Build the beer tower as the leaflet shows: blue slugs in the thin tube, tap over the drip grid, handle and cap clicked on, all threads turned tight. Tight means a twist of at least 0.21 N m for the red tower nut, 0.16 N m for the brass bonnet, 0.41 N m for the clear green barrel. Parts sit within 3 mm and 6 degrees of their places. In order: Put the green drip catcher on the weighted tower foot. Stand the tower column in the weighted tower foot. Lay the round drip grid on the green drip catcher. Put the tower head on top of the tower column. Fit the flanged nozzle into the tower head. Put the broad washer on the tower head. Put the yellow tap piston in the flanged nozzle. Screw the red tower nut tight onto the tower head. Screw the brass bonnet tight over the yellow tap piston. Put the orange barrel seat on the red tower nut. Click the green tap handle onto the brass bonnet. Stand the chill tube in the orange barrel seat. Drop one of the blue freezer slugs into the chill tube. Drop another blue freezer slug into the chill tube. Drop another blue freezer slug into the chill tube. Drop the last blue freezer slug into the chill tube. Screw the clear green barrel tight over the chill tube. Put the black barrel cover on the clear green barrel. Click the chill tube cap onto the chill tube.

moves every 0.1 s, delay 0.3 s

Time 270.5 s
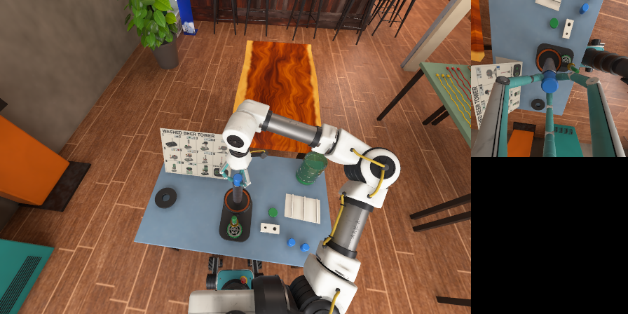C558 R504673333500600500456500410030t500480699i518511699m481511699e589612312

R499505499
R498504499
hold
hold
hold
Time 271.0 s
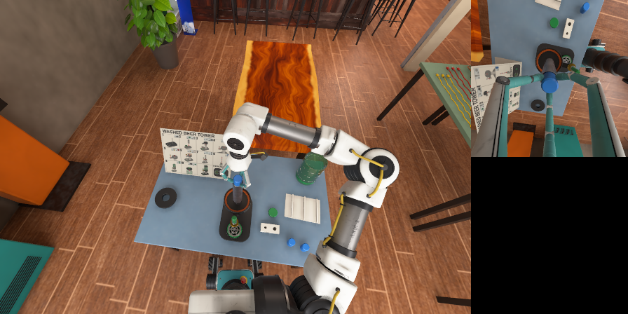C558 R504675333500600500456500410030t500480699i518511699m481511699e590613312

Rt500510497i484492494m517492494
R499498499t500503499i494497498m506497498
R499497499t500499500i501500500m499500500
R499496499t500499500i501500500m499500500
R499494499t500498500i501501500m499501500
R500491498t500498500i502501500m499501500
R502488498t500494500i506503500m495503500
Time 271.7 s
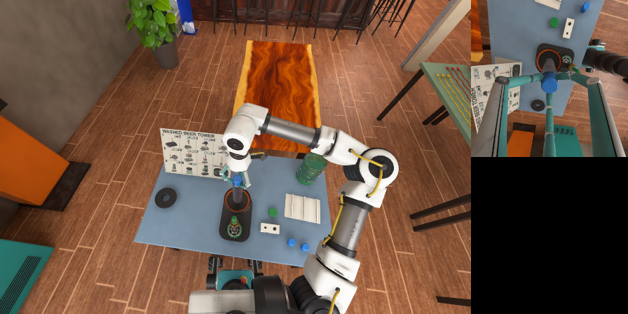C558 R504676333500600500456500410032t500479699i519512699m480512699e590613312

R506487497t500489500i510505500m491505500
R513489496t500485501i513507500m487507500
R520494495t500483501i514508500m486508500
R529500494500499500500i510506500
R536506493t500494500
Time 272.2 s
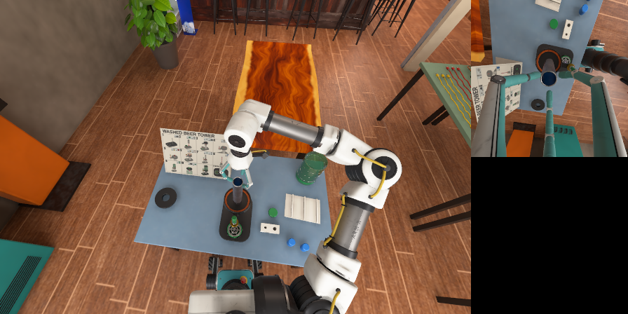C558 R505672333500600500456500410046t500471699i525515700m474515700e590612311

R539511492500498500500
R539514492
R534518492500498499500e534516482
R530522492
R531531489500498499500
